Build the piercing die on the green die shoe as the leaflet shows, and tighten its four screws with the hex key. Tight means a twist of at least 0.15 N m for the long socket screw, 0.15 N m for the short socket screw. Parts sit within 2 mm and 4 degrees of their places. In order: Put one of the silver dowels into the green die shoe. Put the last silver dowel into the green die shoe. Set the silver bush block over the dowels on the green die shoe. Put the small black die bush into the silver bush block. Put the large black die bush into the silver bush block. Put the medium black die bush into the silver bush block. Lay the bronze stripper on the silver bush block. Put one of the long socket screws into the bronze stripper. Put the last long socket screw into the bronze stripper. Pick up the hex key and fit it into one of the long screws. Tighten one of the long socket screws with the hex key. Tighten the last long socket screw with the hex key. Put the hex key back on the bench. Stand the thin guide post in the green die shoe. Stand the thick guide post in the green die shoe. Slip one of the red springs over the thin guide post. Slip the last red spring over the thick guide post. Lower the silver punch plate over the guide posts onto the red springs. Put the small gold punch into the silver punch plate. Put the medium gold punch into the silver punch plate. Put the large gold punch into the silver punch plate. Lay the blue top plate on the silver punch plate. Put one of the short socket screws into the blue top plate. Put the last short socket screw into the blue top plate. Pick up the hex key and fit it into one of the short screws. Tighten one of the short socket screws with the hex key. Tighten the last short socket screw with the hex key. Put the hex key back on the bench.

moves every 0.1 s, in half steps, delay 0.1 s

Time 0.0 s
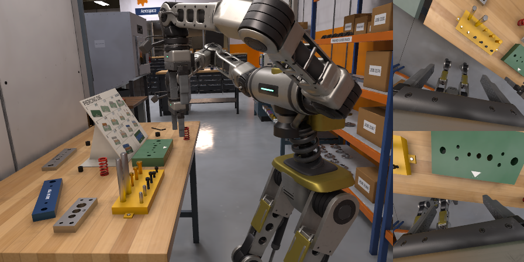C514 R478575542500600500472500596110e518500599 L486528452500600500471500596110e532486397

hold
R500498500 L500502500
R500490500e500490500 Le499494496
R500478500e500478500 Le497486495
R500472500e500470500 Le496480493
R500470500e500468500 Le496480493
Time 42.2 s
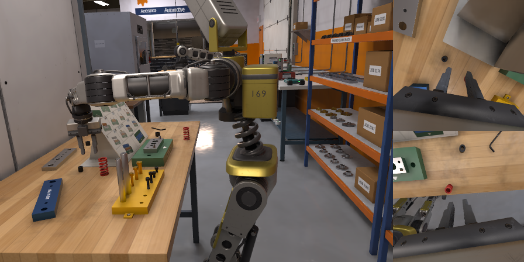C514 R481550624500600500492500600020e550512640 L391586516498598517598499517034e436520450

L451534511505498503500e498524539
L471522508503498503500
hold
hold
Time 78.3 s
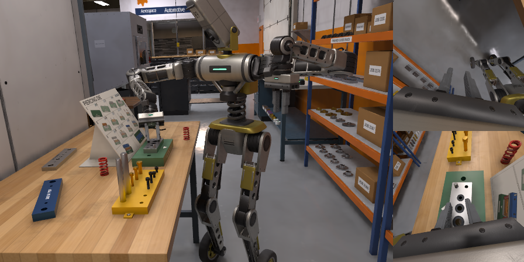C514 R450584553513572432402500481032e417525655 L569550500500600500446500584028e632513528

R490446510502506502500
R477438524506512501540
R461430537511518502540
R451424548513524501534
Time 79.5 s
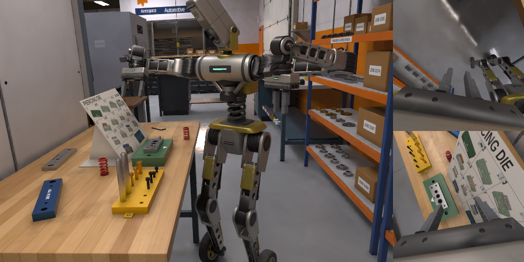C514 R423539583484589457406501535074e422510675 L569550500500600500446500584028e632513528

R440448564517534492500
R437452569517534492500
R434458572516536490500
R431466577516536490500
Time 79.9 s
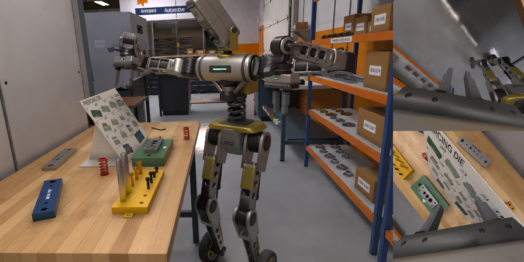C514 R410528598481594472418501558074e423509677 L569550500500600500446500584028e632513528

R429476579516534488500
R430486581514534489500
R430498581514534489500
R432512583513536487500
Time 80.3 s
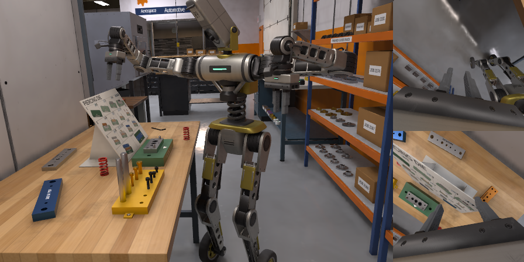C514 R395525615485598486435501576074e424509680 L569550500500600500446500584028e632513528

R436524582513536485500
R442538580511534485500
R448552579509534486500
R455564573509534486500
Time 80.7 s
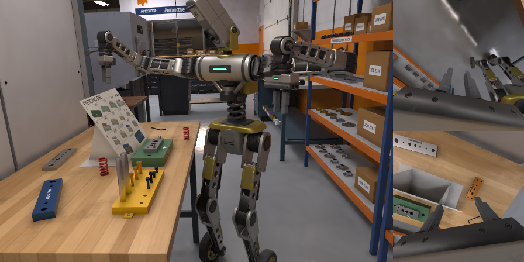C514 R383532632495600496457501590074e426512684 L569550500500600500446500584028e632513528

R463574565507534484500
R476584557507532484500
R486594550505532485500
R497600542503530485500
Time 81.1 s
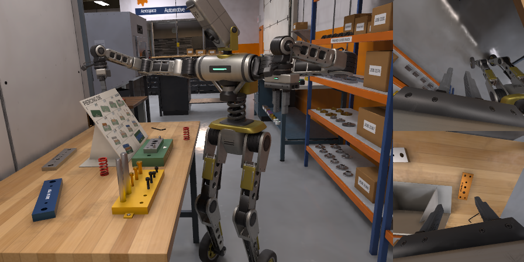C514 R377550645507600501480500598074e428515688 L569550500500600500446500584028e632513528

R503602532503528485500
R511604524501526487500
R516606517499526488500
R521602512499524488500
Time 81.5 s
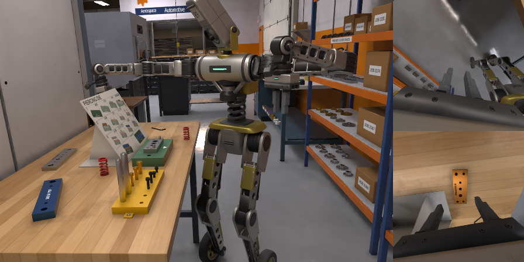C514 R379573651517598499500500600074e430517691 L569550500500600500446500584028e632513528

R522594505500520490500
R519576502500516492500
R515556503499512494500
R511536502499508496500
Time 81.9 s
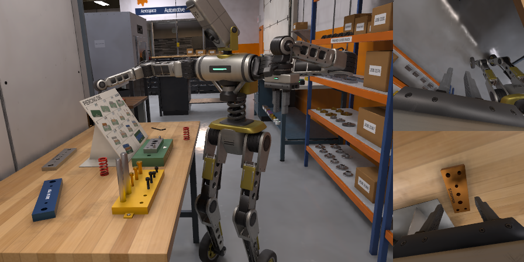C514 R383590652524597497513500599074e430518690 L569550499500600500446500584028e632513528

hold
hold
hold
hold
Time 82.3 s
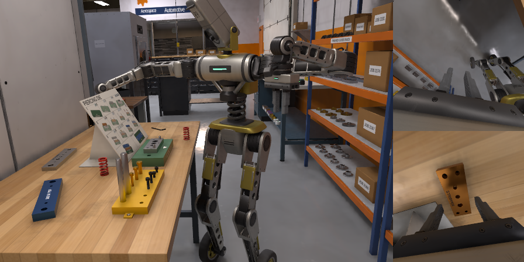C514 R384592652525597496515500599074e429518690 L569550500500600500446500584028e632513528

R500518500
R500538500
R500544500
R500538500
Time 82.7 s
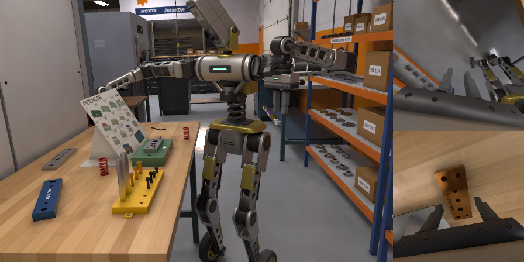C514 R384598652525597496515500599074e428519688 L569550500500600500446500584028e632513528

R500522500
hold
hold
R500500500500500500460
R500500500500500500460
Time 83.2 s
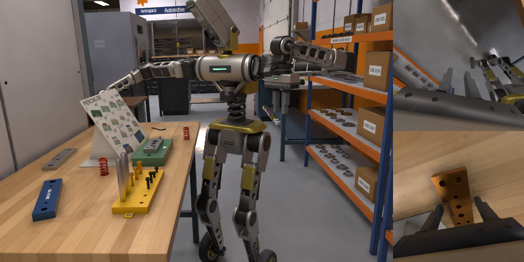C514 R384601652525597496515500599074e428520687 L569550500500600500446500584028e632513528

R500500500500500500460
R500500500500500500490
R500500500500500500490
R500500500500500500490
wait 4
R499478504
R496454509
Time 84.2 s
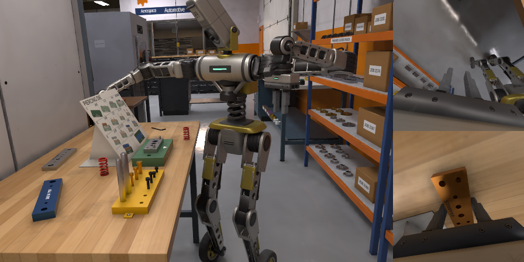C514 R384600652525597497514499599056e428519688 L569550500500600500446500584028e632513528

R489422515
R484398522
R485388526
R492388526
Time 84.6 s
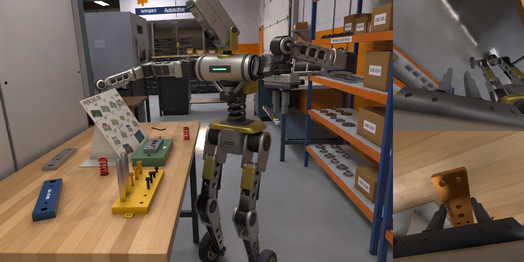C514 R381582657525597497515500599056e431517692 L569550500500600500446500584028e632513528

R500388518
R506390511
R513402501
R517414494
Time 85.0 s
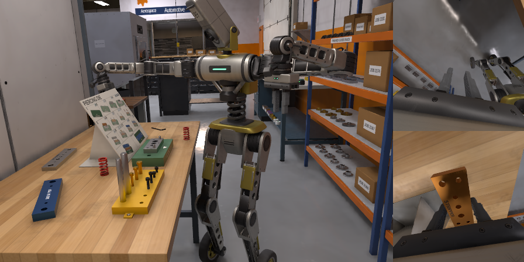C514 R382560660524597497515500599056e432516694 L569550500500600500446500584028e632513528

R520426489
R518446490e502488502 Le500502500
R514464489e503482503 Le500504500
R512474489
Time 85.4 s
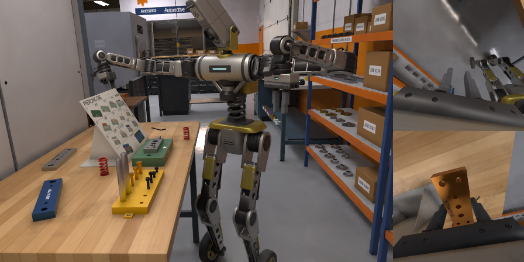C514 R386549658525597497515500599056e433514694 L569550500500600500446500584028e632514528

R512472487
R514470489
R514470491
R512470491e504482499
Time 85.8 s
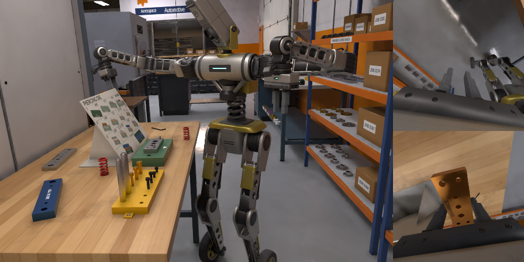C514 R388544655525597497515500599056e433510695 L569550500500600500446500584028e632514528

R515466486e504482499 Le498498502
R536450468e509470502
R555432451e513454503
R569432440e514444499
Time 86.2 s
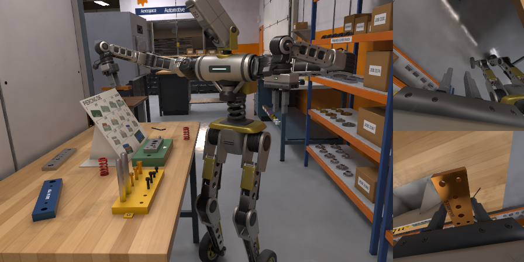C514 R395536649525597497515499599056e435503695 L569550500500600500446500584028e632514528

R572436435498500500500e520430498
R576448434e521432493
R579454431e516446490
R581464431e509458486
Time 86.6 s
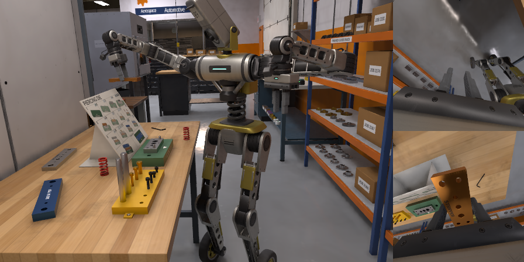C514 R411526635524597497515500599056e438490694 L569550500500600500446500584028e632514528

R581470431e508458482
R583482430e507456478
R584494428e507456474
R581510431e505458468
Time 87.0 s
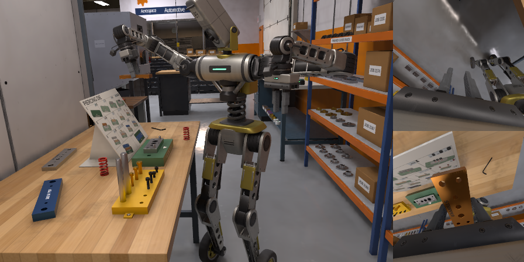C514 R429523620524597497515499599056e440481689 L569550500500600500446500584028e632514528

R575528432e502462463
R564548437e495470458
R551566444e488476454
R534580451
